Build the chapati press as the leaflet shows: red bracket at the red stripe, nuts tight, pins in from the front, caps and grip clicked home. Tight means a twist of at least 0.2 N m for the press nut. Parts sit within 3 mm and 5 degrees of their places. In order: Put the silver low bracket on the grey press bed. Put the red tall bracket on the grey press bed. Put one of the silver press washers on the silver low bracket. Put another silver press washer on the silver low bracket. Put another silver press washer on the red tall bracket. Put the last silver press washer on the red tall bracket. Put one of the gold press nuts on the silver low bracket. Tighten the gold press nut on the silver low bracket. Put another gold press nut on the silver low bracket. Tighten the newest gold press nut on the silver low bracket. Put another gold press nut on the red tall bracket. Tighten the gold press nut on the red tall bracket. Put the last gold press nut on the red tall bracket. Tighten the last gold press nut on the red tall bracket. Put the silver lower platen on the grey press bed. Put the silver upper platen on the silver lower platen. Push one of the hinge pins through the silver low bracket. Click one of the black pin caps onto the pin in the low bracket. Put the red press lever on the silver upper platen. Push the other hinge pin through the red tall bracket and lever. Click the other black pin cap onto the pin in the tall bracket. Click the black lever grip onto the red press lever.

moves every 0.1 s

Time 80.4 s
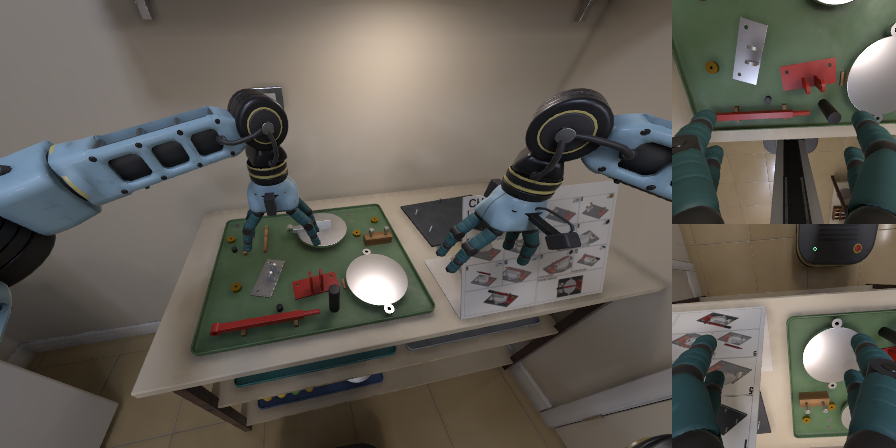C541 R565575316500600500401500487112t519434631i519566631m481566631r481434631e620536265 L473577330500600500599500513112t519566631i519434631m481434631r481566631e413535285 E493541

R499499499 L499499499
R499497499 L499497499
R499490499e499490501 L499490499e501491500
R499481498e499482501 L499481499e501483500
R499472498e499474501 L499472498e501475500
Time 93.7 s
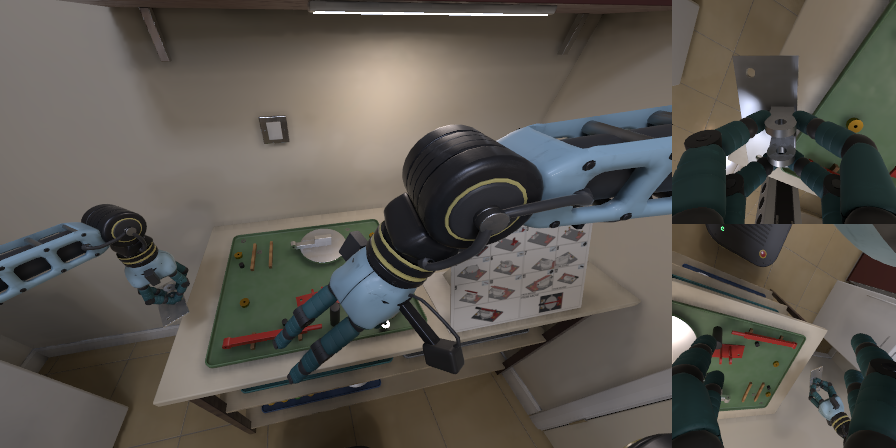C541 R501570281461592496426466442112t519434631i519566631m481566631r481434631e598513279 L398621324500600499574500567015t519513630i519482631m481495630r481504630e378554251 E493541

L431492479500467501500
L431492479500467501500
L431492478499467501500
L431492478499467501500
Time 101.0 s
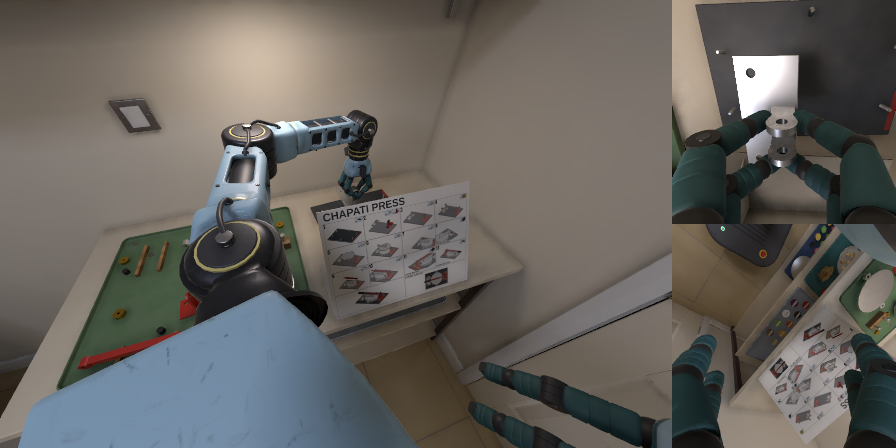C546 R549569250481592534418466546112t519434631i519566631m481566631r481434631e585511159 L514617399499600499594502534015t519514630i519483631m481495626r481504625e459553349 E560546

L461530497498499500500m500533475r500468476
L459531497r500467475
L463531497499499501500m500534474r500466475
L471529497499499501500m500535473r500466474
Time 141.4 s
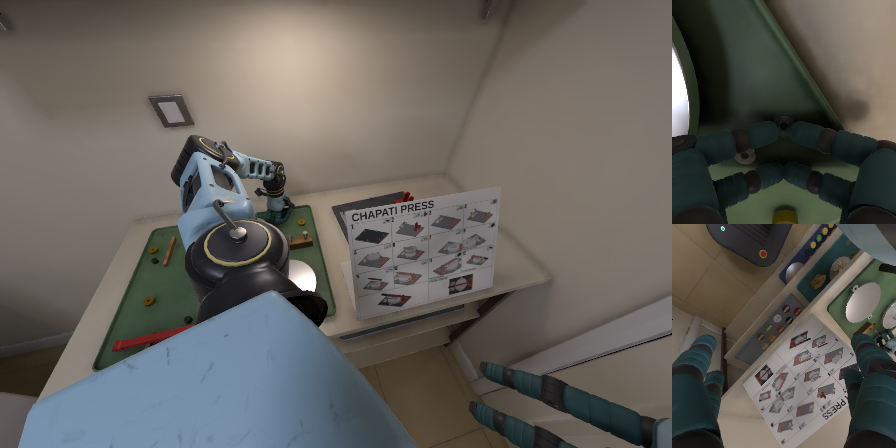C546 R550569250481592534418466546112t519434631i519566631m481566631r481434631e585511159 L448653405500600500538500592007t519511609i519488609m481493609r481507609e439556341 E560546

L499500499
hold
Lr500498499
hold
hold
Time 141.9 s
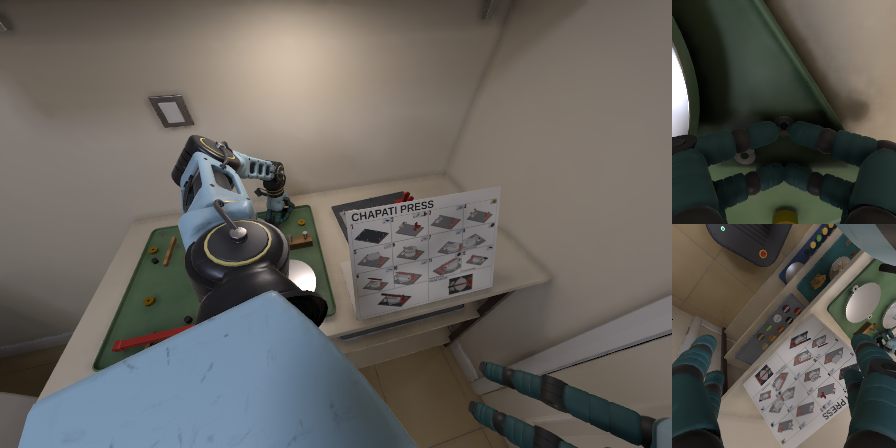C546 R550569250481592534418466546112t519434631i519566631m481566631r481434631e585511159 L447653405500600500538500592007t519511609i519488609m481494607r481507608e439556341 E560546

L500496499
L499493499
L500489499
L500485498
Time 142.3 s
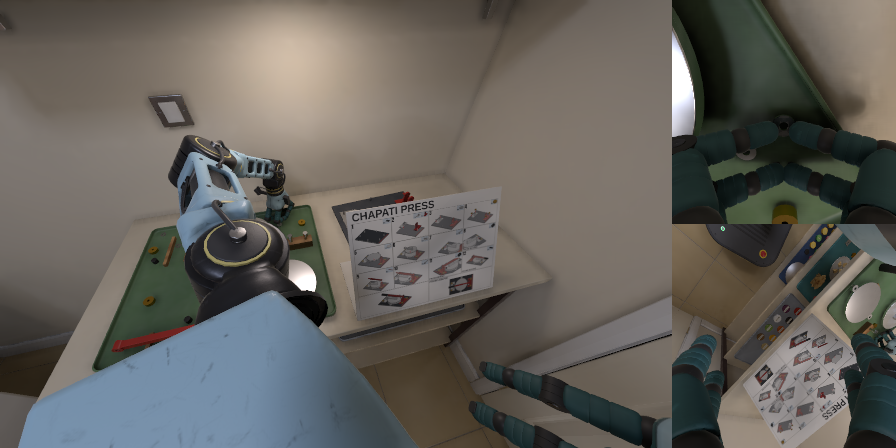C546 R550569250481592534418466546112t519434631i519566631m481566631r481434631e586511159 L448651405500600500538500592007t519511609i519488609m481494607r481507608e439556340 E560546

L500474498
L502464497500501500500
L510458495500506500500
L521460491500512500500
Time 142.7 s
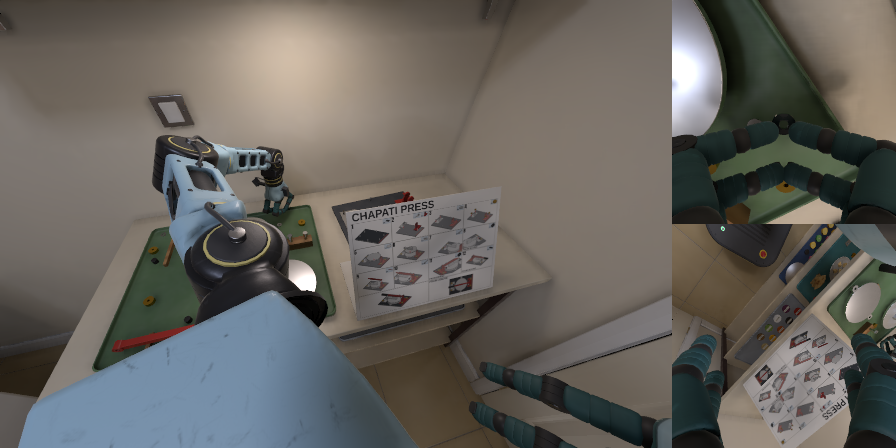C546 R550569250481592534418466546112t519434631i519566631m481566631r481434631e586511159 L449640404500600500541500591007t519511609i519488609m481494607r481507608e433553337 E560546

L538469486500520500500
L551478481500527500500
L560485478499532500500
L563488477499534500500
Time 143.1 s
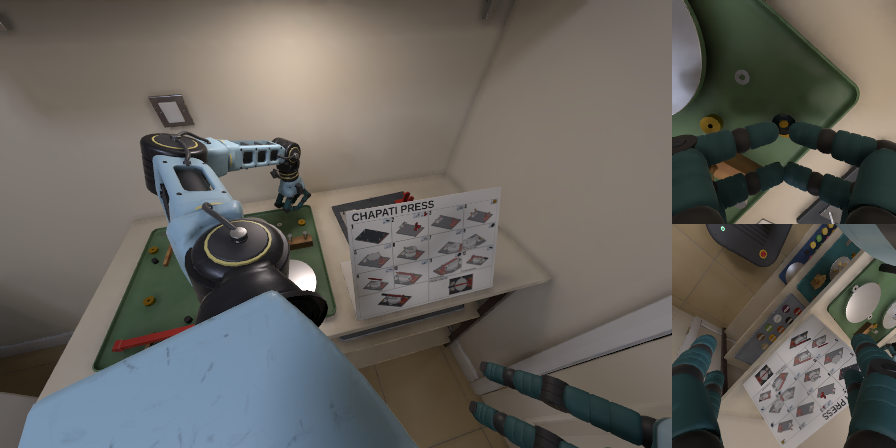C546 R550569250481592534418466546112t519434631i519566631m481566631r481434631e586511159 L466633399499600501567500575007t519511609i519488609m481494607r481507608e431552335 E560546

L564489477499535500500
L564489477500535499500
L563488476500534499500
L563488476500534499500
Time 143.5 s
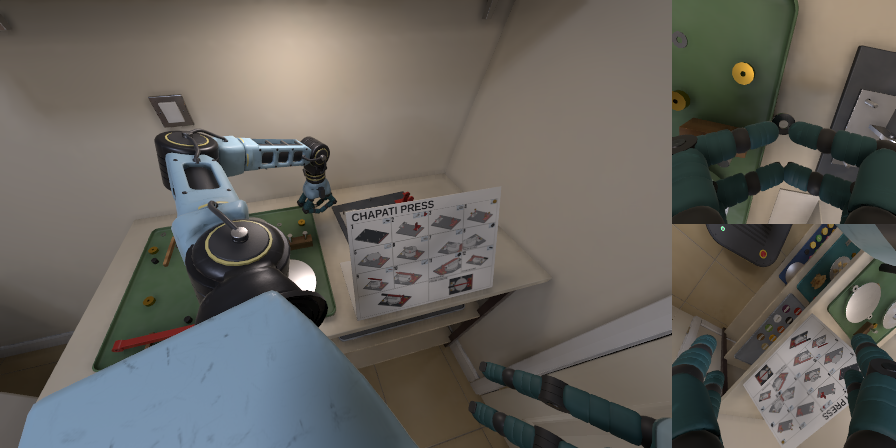C546 R550569250481592534418466546112t519434631i519566631m481566631r481434631e585511159 L487629391500600501590500543007t519511609i519488609m481494607r481507608e435552338 E560546

L563488476499534500500
L563489477499534500500
L563489476499534500500
L560489477500533499500
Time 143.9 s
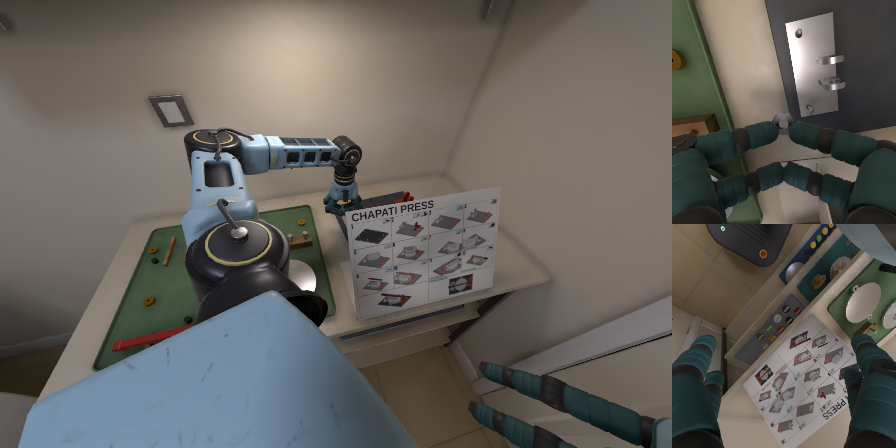C546 R550569250481592534418466546112t519434631i519566631m481566631r481434631e585511159 L508626384499600500600501504007t519511609i519488609m481494607r481507608e444553344 E560546

L543492483500523499500
hold
L507498496500504499500
hold
